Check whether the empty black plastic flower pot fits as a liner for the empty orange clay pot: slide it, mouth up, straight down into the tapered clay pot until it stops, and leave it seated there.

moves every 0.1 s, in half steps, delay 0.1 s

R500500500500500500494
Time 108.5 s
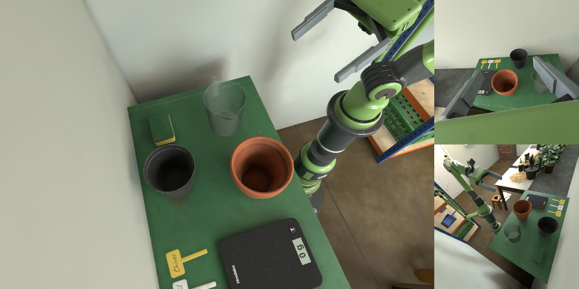C564 R536584332421542454449498586104

R489506498
R471514496501502497487
R447526493502502492500
R424536489502504489494
R409548488503504486500
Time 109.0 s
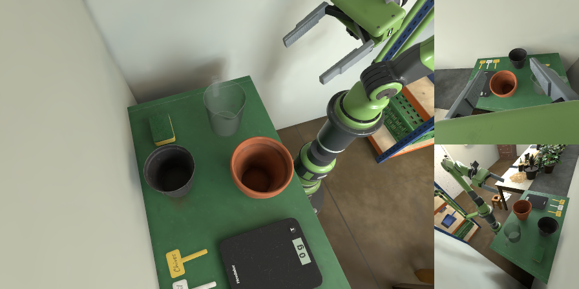C564 R529588331422544455450499587089

R406554487501506484493
R404558488502506482500
R404558488502506482494
R402562488502506482500
R404562488502506482494
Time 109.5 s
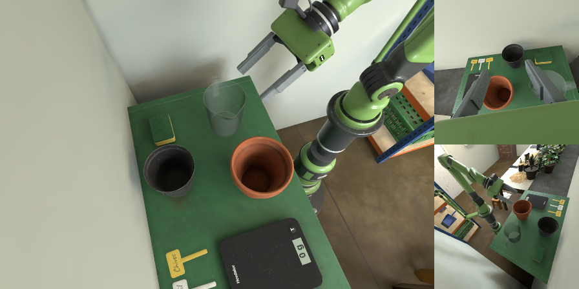C564 R506601328428556460454504589072

R404564488502506482500
R407564489502506482493
R409566488501506484500
R409566488501506484494
R409568488503504486500
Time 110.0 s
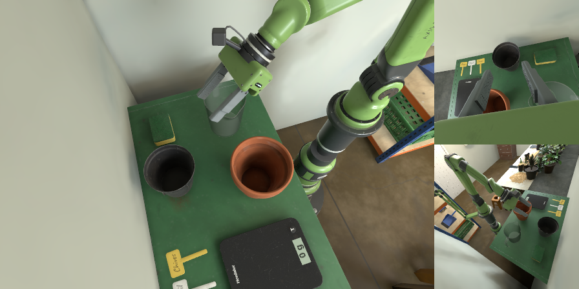C564 R484617325435567464459510591057

R410570489501504487493
R412574488500504490500
R414574489500504490494
R420576487502504492500
R430576487501502494500
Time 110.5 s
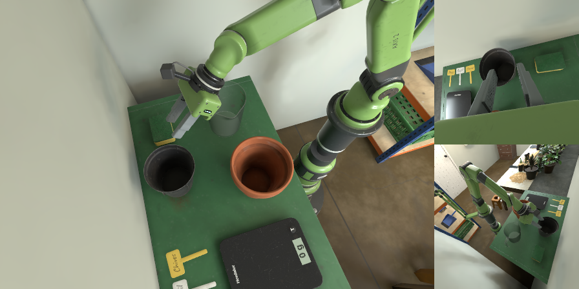C564 R463634322442574467463512592040

R446568489501502497500
R464552493
R481532496
R492516498
R497506499500500500500
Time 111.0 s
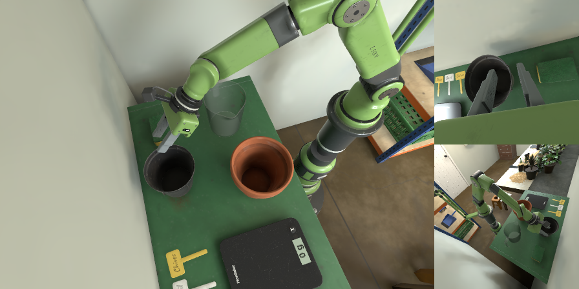C564 R453647320443575468465513593040

hold
hold
R499512498500500500494
R496526498500500500488
R496534498
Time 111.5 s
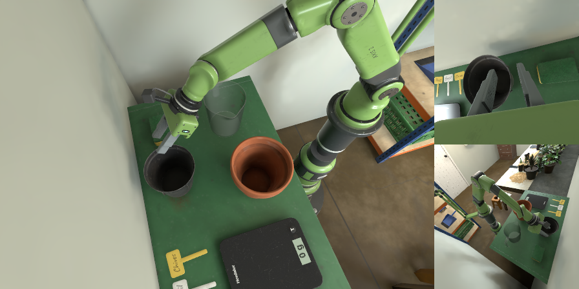C564 R452649320443575468465513593040

R494530499
R497518499
hold
R500500500
R500500500500500500472
hold
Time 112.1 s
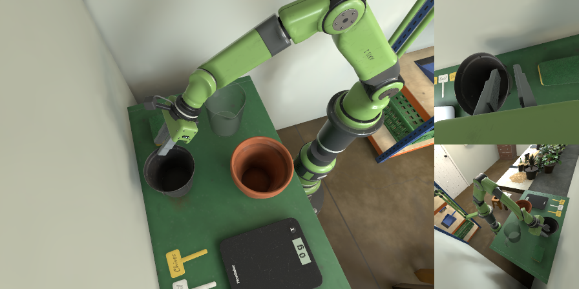C564 R452654320443575468465513593028

hold
hold
hold
hold
hold
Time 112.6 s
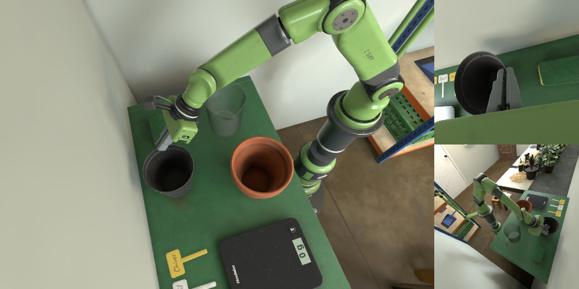C564 R452654320443575468465513593003

hold
R500480500
R502458499
R506426498
R516408499
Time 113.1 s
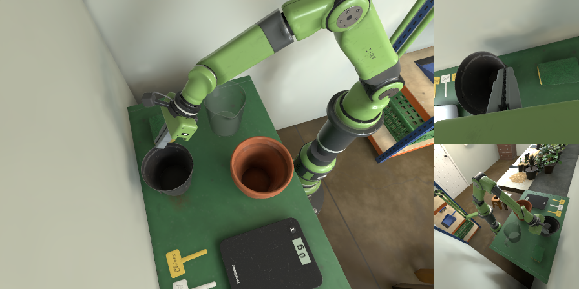C564 R452649320443576468464513593003

R526394499497498499500
R538394498497496499500
R551400496497494499500
R564408494497492499500
R579420494497492499500
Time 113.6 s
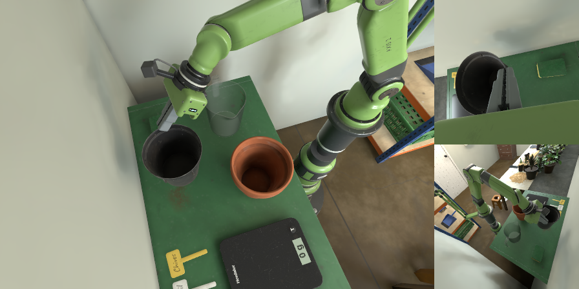C564 R460625319444575465462514591003

R589430495497490499500
R599442495497490499500
R604452496496492498500
R609468495496492498500
R612480493
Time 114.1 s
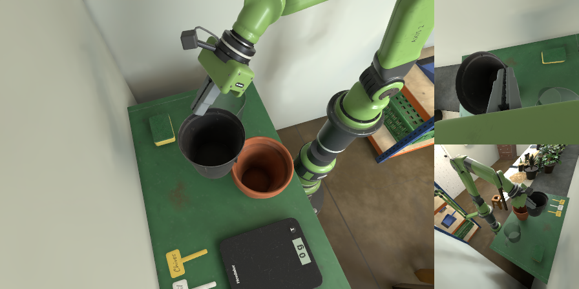C564 R483610318447575460456516588003

R612498493499494498500
R606510495
R583526496
R557532497
R529528499
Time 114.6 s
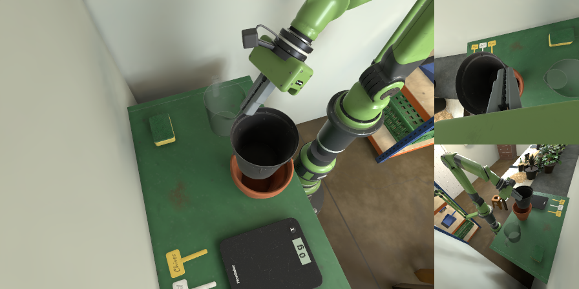C564 R506611317448575458453516587003

R512514499
hold
hold
hold
R500522500
R501544502
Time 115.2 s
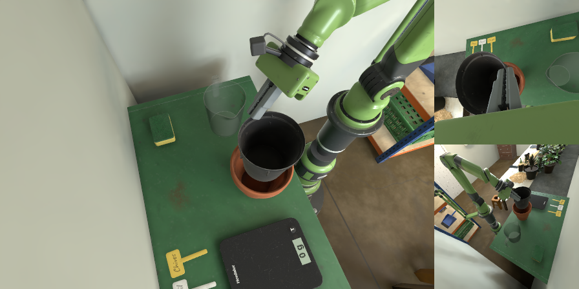C564 R508614317449575458453517587003

R499566503
R499574503502500499500
R501582502
R503578501
R503572501
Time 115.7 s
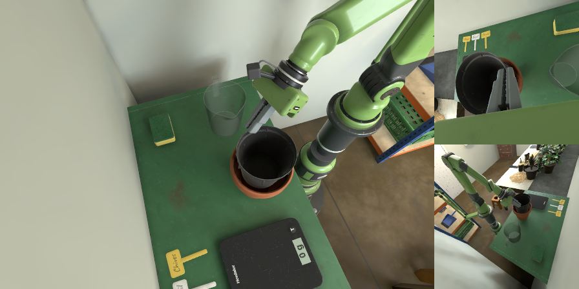C564 R508631318449575458453516587003

R500562500
R500548500
R501536502500500500500
R501528502
R501522502
